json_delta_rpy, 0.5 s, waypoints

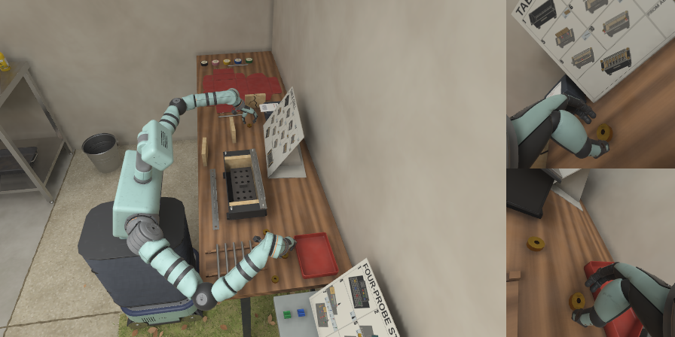R 638 -286 897, 0 0 -100, 82 58 0, 40, tips 13 13 105, 20 65 105, 6 66 105. L 598 567 898, 0 0 -100, -100 -9 0, 40, tips 13 -13 105, 20 -66 105, 5 -65 105. Base. Camera 432 -904 2026, 9 69 -72, 99 -13 0

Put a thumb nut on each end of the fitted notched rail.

{"right": {"position": {"x": 0.2, "y": 0.0, "z": -22.9}, "rotation": {"roll": 0.0, "pitch": 0.1, "yaw": 0.0}, "grip": 0.41, "thumb": {"thumb_x": 0.0, "thumb_y": 4.0, "thumb_z": 0.0}, "index": {"index_x": 0.0, "index_y": -2.0, "index_z": 0.0}, "middle": {"middle_x": 0.0, "middle_y": -2.5, "middle_z": 0.0}}, "left": {"position": {"x": 0.9, "y": -0.5, "z": -24.0}, "rotation": {"roll": 0.0, "pitch": 0.1, "yaw": 0.0}, "grip": 0.40, "thumb": {"thumb_x": 0.0, "thumb_y": -3.5, "thumb_z": 0.0}, "index": {"index_x": 0.0, "index_y": 2.0, "index_z": 0.0}, "middle": {"middle_x": 0.0, "middle_y": 3.0, "middle_z": 0.0}}, "base": {"forward": 0.2, "left": 0.2, "turn_left": 0.0}}
